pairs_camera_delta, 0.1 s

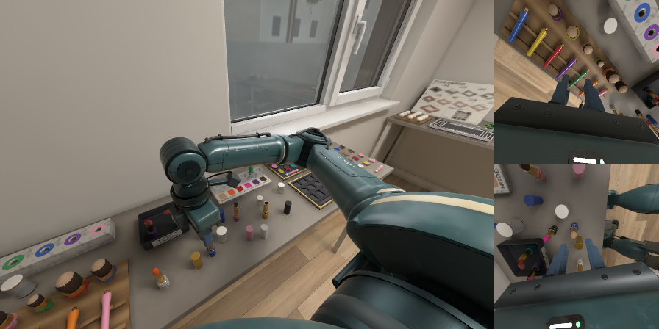R -103 163 387, 0 81 58, 66 44 -61, 35. L -447 225 214, 0 81 58, 44 -52 73, 30. Base. Camera 469, 0 -82 -57

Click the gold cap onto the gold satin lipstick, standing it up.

R: position x=-21 y=+24 z=-5 rotation rx=+0.0 ry=-5.6 rz=-3.5 | L: position x=+0 y=+0 z=+0 | base forward=+0 left=+0 turn_left=+0.0
